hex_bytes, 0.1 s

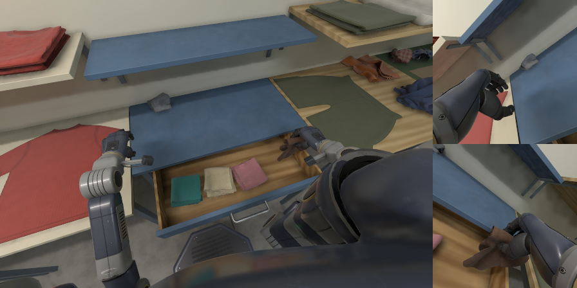R 342 572 402, -10 92 39, -23 -40 89, 10, tips 16 34 124, 22 59 128, 5 58 127, -12 55 121, -27 49 109. L -317 499 330, -14 89 44, 26 47 -84, 41, tips 15 -19 125, 21 -74 125, 4 -75 125, -12 -75 122, -28 -77 110. Base. Head -18 56. Camera 1431, 0 83 56, 100 0 0

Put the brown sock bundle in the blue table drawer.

7F77C88587F38047FCFFF800800800800800800800800800800800800800800800800800800800800800930800800800800800800800800800800800800800800800800800800800800
